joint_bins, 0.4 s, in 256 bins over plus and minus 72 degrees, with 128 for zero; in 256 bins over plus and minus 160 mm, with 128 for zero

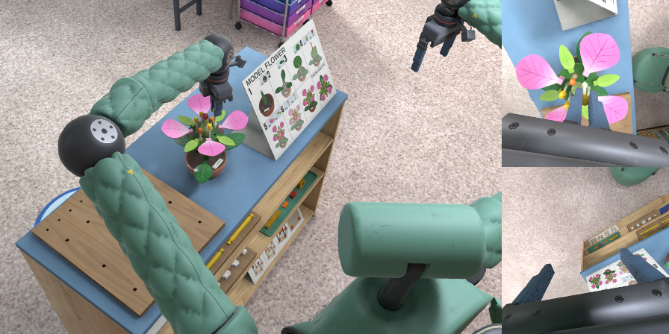R joints 37 102 -12 112 -70 110 -160, 493 -650 429, 0 0 -100, 0 100 0, 110. L joints 117 8 -114 84 119 -74 147, 799 -154 259, 0 0 -100, -99 16 0, 11. Torso joints 616. Camera -77 450 1293, 48 -42 -77, -60 -80 5

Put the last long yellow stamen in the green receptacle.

128 128 128 128 128 128 128 255 127 128 128 129 127 129 129 1 128
